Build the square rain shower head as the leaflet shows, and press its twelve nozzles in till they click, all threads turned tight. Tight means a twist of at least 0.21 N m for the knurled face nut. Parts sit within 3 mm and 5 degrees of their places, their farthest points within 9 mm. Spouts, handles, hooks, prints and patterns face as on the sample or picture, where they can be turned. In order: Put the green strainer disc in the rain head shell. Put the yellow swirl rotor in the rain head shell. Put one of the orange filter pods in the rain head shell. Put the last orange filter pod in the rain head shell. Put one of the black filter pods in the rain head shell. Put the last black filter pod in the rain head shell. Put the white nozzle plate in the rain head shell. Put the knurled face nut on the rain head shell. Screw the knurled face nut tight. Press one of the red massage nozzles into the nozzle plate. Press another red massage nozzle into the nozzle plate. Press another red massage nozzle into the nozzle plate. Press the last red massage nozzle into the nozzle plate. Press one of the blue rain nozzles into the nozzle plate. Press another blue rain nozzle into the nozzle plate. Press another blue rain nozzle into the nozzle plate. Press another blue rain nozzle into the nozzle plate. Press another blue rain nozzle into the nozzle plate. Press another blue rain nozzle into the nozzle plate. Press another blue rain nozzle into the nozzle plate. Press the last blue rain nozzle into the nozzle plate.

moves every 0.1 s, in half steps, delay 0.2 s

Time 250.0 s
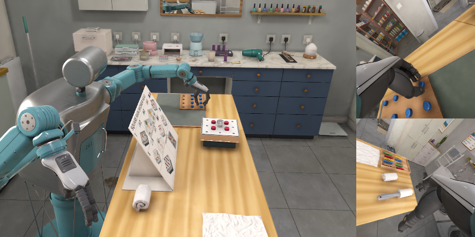C526 R440631393500600500570500428096t515488623i521606624m504606625e370632416 L535682664499600500401499484023t515472624i524434626m506434625e441641677

L500508500t500496500i500506500m500506500
Lt500496500i500506500m500506500
Lt500501500i500506500m500501500
Lt500497499i500502499m500502499
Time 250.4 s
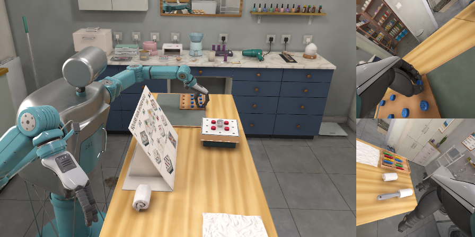C526 R440631393500600500570500428096t515488623i521606624m504606625e370632416 L536684664500600500401500484013t515468624i524440626m506440626e441641677

Lt501493498i499503498m499503498
Lt501488496i499504497m499505497
L500494500t501493498i499503499m500503498
L500486500i499503499
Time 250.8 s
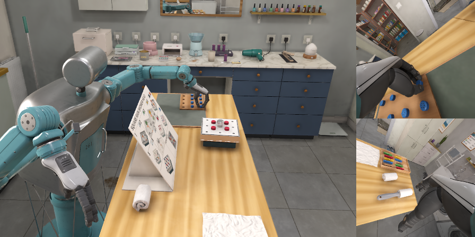C526 R440631393500600500570500428096t515488623i521606624m504606625e370632416 L536684664499600500401499484011t515467624i524442626m506441626e441641677

L500470500
L501454497
L505440481502502499500
L510434462500504500500
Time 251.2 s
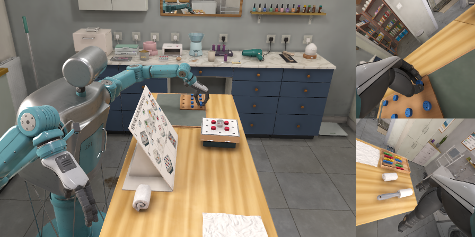C526 R440631393500600500570500428096t515488623i521606624m504606625e370632416 L535680664499600500401499484011t516467624i524441625m507440625e441641677

L518440435500506500500
L524452413500508500500e551496473
L528466396500510500500e555494467
L528474392500510500500e561490461
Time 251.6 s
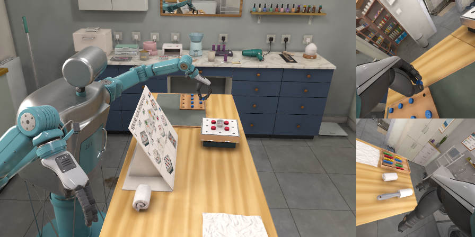C526 R440631393500600500570500428096t515488623i521606624m504606625e370632416 L538667654500600500401500487011t516467624i524441625m507440625e447641674

L528484392500510500500e559494457
L530488391500510500500
L530488391500512500500
L528486392500512500500
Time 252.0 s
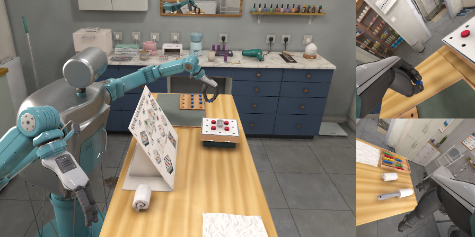C526 R440631393500600500570500428096t515488623i521606624m504606625e370632416 L544662631500600500400500494011t516467624i524441625m507440625e459639666

L530488391499510498500
L530488391499510498500
L528488392500510500500
L528486392500510500500
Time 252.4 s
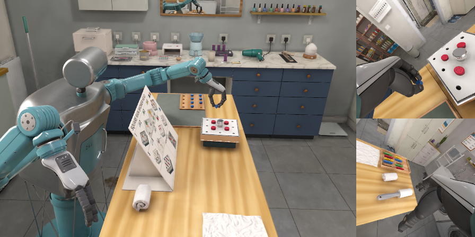C526 R440631393500600500570500428096t515488623i521606624m504606625e370632416 L551659608500600500400500502011t516467624i524441625m507440625e472638653

L528488392500510500500e538480416
L530490391499510498500e533478412
L530490391499510498500
L529498394500510500500t500493498i499504499m500504499
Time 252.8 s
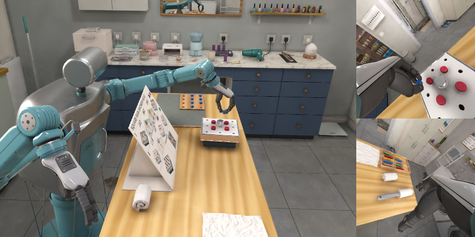C526 R440631393500600500570500428096t515488623i521606624m504606625e370632416 L557657584499600500400499510011t516467624i524441625m507440625e482635636

L526508405499510498500
L520520422499508498500t500492498
L511534455t500491497i499505498m499505498
L504540482
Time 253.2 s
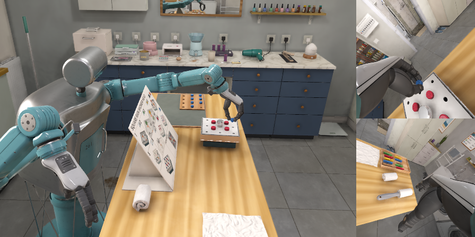C526 R440631393500600500570500428096t515488623i521606624m504606625e370632416 L563657563500600500401500517011t515467624i524441626m507440625e487632615

L502532499
L501518502t501491498
L500508500
hold
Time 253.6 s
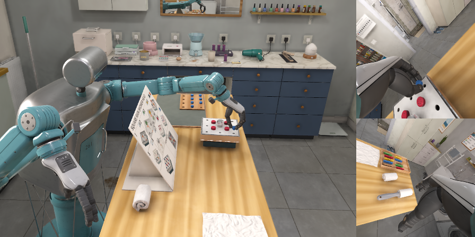C526 R440631393500600500570500428096t515488623i521606624m504606625e370632416 L564664559500600500402500518010t515467624i524442625m506441625e488635611

hold
hold
L500510500t502488496i499506498m500506497
L500520500t502487496m500507497
L500522500t502486496i499507498
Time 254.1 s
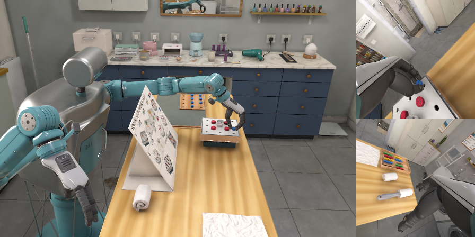C526 R440631393500600500570500428096t515488623i521606624m504606625e370632416 L564665559500600500402500518010t515467624i524442625m506441625e488636611

L501516502
L501510502
hold
hold
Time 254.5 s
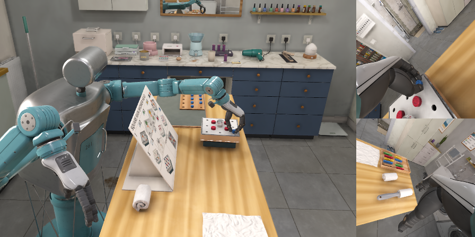C526 R440631393500600500570500428096t515488623i521606624m504606625e370632416 L564668559500600500402500518009t515466624i524442625m506441625e488638612

L500508500t502480492i497510496m499510495
L500512500t503477491i497512496m499512495
L501520502t503476490i497513495
L499528503503504501500t503477491m500512495
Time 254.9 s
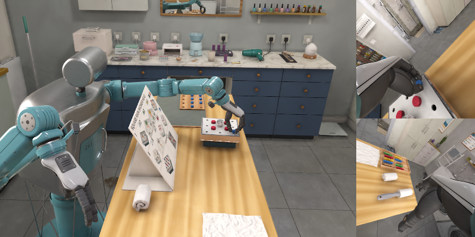C526 R440631393500600500570500428096t515488623i521606624m504606625e370632416 L564668559500600499402500518009t515466624i524442625m506441625e488638612

L500534504503516501500
L501540506501526502500e500516521
L501538506501520502500
hold
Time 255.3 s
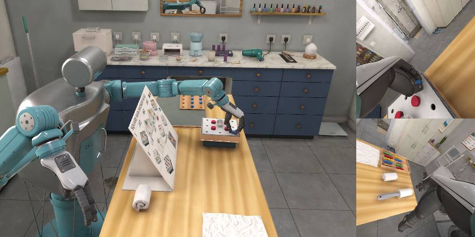C526 R439631393500600500570500428096t515488623i521606624m504606625e370632416 L564670559501600500403501523008t516465624i524442625m506441625e488639613

hold
L502538503503502505500
hold
hold
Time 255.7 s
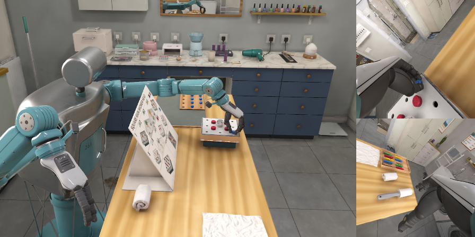C526 R439631393500600500570500428096t515488623i521606624m504606625e370632416 L564670559502600499405503531008t517465624i524442625m506441625e488640615

hold
L501522502505500504500t500488496i499507498m500506497
L502506499t500501500i500501500m500501500
L502504499i500499500m500499500
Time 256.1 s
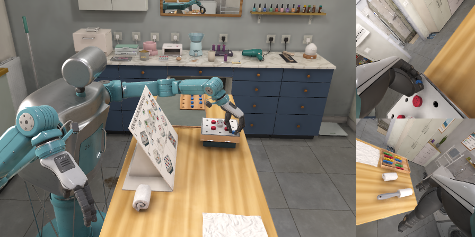C526 R439631393500600500570500428096t515488623i521606624m504606625e370632416 L564670559502600498405502532008t517465624i524442625m506441625e488640615

L500502500t500501500i500498500m500498500
Lt500501500i500497500m500497500
L500500500t500502500i500497500m500497500
L500494500t500503500i499495500m500495500
L500484500t500502500i499496500m500498500
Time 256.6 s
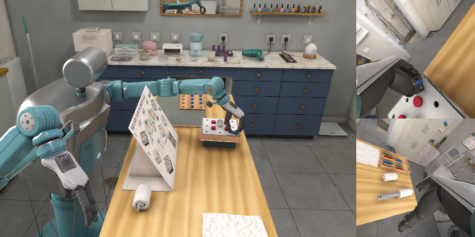C526 R440631393500600500570500428096t515488623i521606624m504606625e370632416 L564670559500600500405500532013t517468624i524440626m506439625e488639614

L500466500t499502500i500496500m500497500
L498452504i500498500
L490450527500496500500
L480458553500492500500t499501500
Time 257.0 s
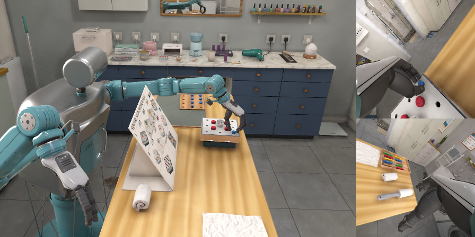C526 R440631393500600500570500428096t515488623i521606624m504606625e370632416 L564666559500600500405500532020t517470624i523435625m506436625e488637613

L470474581500490500500
L461494598500488500500e477506601
L459506606501486502500
L459510606499486503500
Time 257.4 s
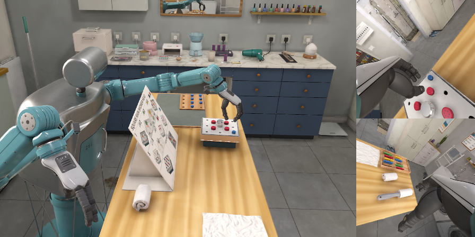C526 R440631393500600500570500428096t515488623i521606624m504606625e370632416 L560657569501600500404500527022t516471624i523434626m506434625e486634623

L460512603498486501500
L460512603500486500500
L459512606501486502500
L459512606501486502500
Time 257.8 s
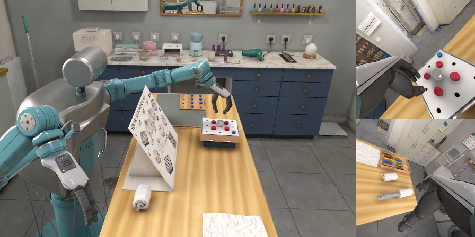C526 R440631393500600500570500428096t515488623i521606624m504606625e370632416 L551659592501600500401501517022t516472624i523434626m506434625e478637644

L459512606501486502500
L458512604501486502500
L460512603501486502500
L461512605498486501500
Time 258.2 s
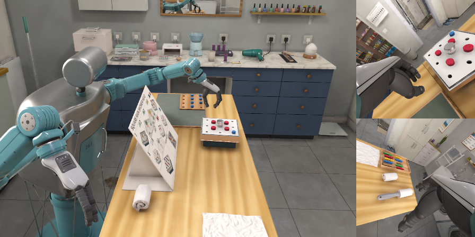C526 R440631393500600500570500428096t515488623i521606624m504606625e370632416 L542661614501600500400501507022t516472624i523434626m506434625e466640660

L461512605498486501500
L459514606501486502500
L460518603501486502500
L462524600500486500500
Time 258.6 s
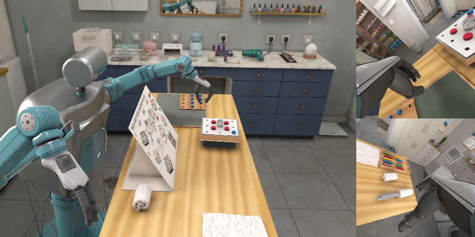C526 R440631393500600500570500428096t515488623i521606624m504606625e370632416 L534664637500600500400500496022t516472624i523434626m506434625e450640672

L466536586500488500500
L472542571500492500500e446498519
L481544548500494500500e463504512
L490542527
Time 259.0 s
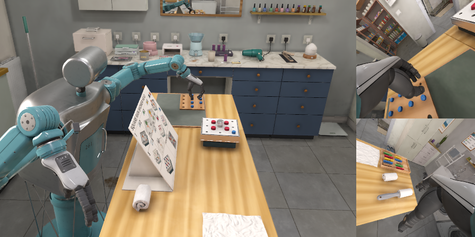C526 R440631393500600500570500428096t515488623i521606624m504606625e370632416 L525669658500600500401500487022t516472624i523434626m506434625e435639679

L495530512
L499518505
L500508500
hold
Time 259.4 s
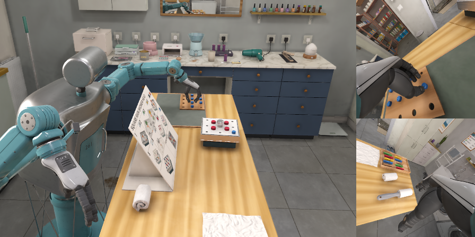C526 R440631393500600500570500428096t515488623i521606624m504606625e370632416 L523677665500600500401500484022t516472624i523434626m506434625e429639681

hold
hold
L502508499
L501516497
L499522498
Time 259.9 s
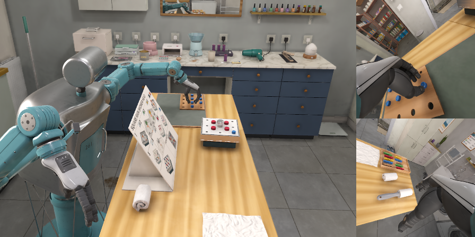C526 R440631393500600500570500428096t515488623i521606624m504606625e370632416 L522678665500600500401500484022t516472624i523434626m506434625e429639681

L500524500t499498500i500503500m500503500
L500520500t499496500i500505500m500505500
L500514500i500505500m500505500
Lt500497500i500506500m500505500
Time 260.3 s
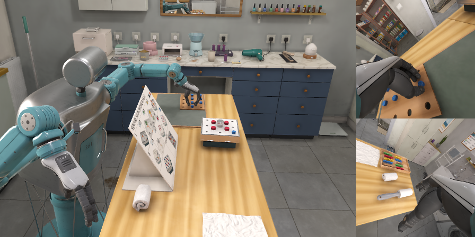C526 R440631393500600500570500428096t515488623i521606624m504606625e370632416 L523682664500600500401500484022t516471624i523434626m506435625e428639681

Lt500497500i500506500m500505500
Lt500501501i500506500m500501500
Lt500498499i500502499m500501499
Lt501493498i499502498m500503498
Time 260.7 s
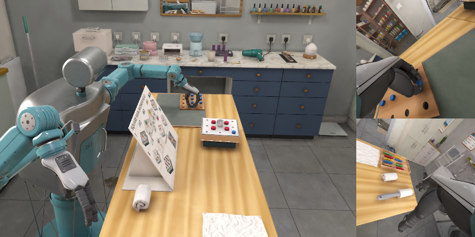C526 R440631393500600500570500428096t515488623i521606624m504606625e370632416 L523684664500600500401500484013t515468624i524440626m506440626e428639681

Lt501489497i499503498m500505498
L500496500t501494498i499502499m500503499
L500488500i500503499
L500472500
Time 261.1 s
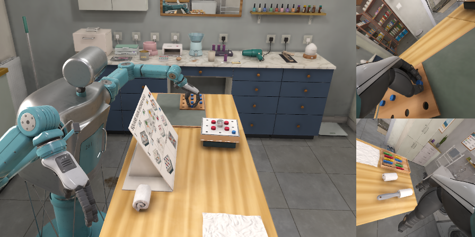C526 R440631393500600500570500428096t515488623i521606624m504606625e370632416 L523684664500600500401500484011t515467624i524441625m507441625e428639681

L501456497
L508442486t500493499i499504499m499504499
L515436471500502500500
L525440447500504500500t500493498m500504498
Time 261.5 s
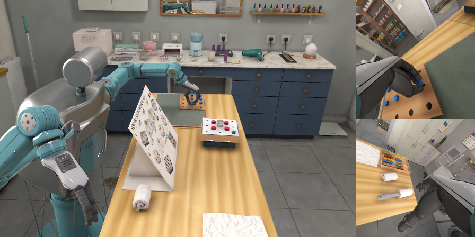C526 R440631393500600500570500428096t515488623i521606624m504606625e370632416 L522679664500600500401500484011t515467624i524441625m507441625e429639681

L535450425500506500500t501491498i499505499m500504498
L542464412501508502500
L544474408501508502500
L545480405500508500500t501491497
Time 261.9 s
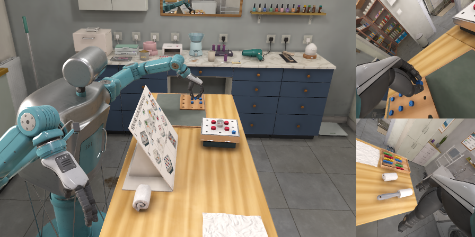C526 R440631393500600500570500428096t515488623i521606624m504606625e370632416 L528666654500600500401500487010t515467624i524441625m506441625e439639678

L545486405501508497500i499505498
L545488405501508497500
L545488405500508500500m500505498e566492446
L545486405500508500500t501490497
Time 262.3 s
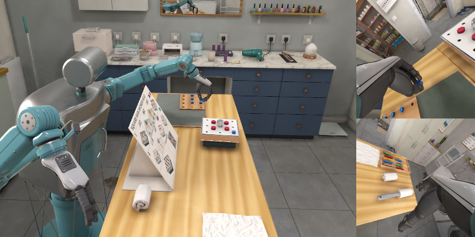C526 R440631393500600500570500428096t515488623i521606624m504606625e370632416 L537662634500600500400500493010t515467624i524442626m506441625e456640669

L545486405500508500500
L544488404500508500500
L545488405499508498500
L545488405499508498500
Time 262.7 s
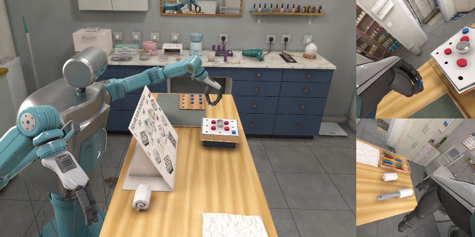C526 R440631393500600500570500428096t515488623i521606624m504606625e370632416 L547659614499600500400499498010t515467624i524442625m506441625e470638656

L545490405499508498500
L544492404501508497500
L543498406502506499500
L539508418500506500500e523486415
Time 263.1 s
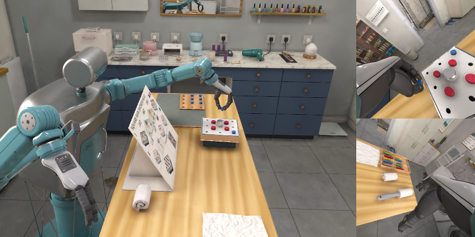C526 R440631393500600500570500428096t515488623i521606624m504606625e370632416 L556656593499600500400499504010t515467624i524442625m506441625e481636639

L531522434499506498500e515494437
L519534464
L506542487
L502532499500500500500
